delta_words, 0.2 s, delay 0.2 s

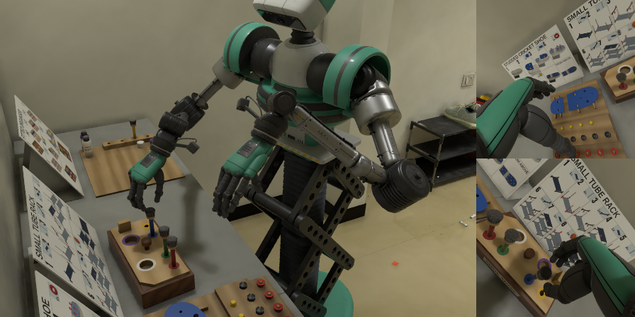R -247 678 1046, -5 100 0, -68 -3 -73, 37, tips 15 21 125, 24 72 125, 6 73 126, -10 41 65, -22 40 58. L -2 530 832, 0 100 0, 76 0 65, 96, tips 15 12 123, 21 -106 124, 4 -106 125, -13 -107 122, -28 -104 102. Base. Camera 844, 0 46 89, 100 1 0

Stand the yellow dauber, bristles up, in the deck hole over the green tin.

R left 32 up 10 away 64 cw 13 open 4t500498500i500502500m500502500r500500501l501499501 L right 0
